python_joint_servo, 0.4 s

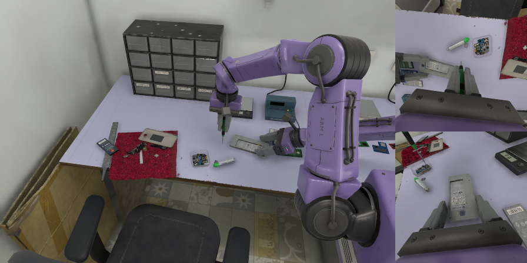R joints 101 -24 50 60 6 -8 119, 487 331 20, 18 81 -56, 98 -22 0, 68. L joints 153 1 -38 102 37 -66 -34, 434 475 137, -1 0 -100, 11 99 0, 13. Torso joints 597. Camera -282 448 756, 73 12 -67, 16 -99 0
right.servo_j([1.755, -0.412, 0.880, 1.042, 0.099, -0.144, 2.077])
right.gripper.move(0.068)
left.servo_j([2.664, 0.023, -0.663, 1.786, 0.638, -1.157, -0.592])
left.gripper.move(0.013)
torso.move(0.597)

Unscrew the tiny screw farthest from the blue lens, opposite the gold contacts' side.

right.servo_j([1.755, -0.414, 0.877, 1.039, 0.100, -0.144, 2.078])
right.gripper.move(0.059)
left.servo_j([2.692, 0.183, -0.441, 1.686, 0.358, -1.149, -1.334])
left.gripper.move(0.000)
